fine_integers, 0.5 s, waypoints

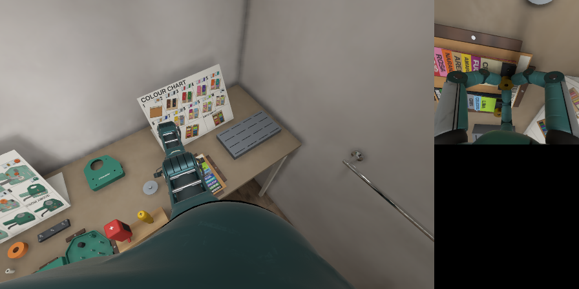R 448 235 31, 4 0 -100, 92 39 4, 20, tips 0 -19 135, 16 9 135, -15 9 135. Base. Head 9 57. Camera 100 11 852, 53 8 -84, 15 -99 0
44770,23460,3076,17120,25926,431,1972,0,-1916,13533,1554,897,13525,-1505,869,13528,0,0,0,1549,10005

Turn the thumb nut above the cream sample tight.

44607,23380,3079,28657,11830,223,472,0,-1506,13307,1178,582,13306,-1106,640,13298,2,0,1,1520,9998
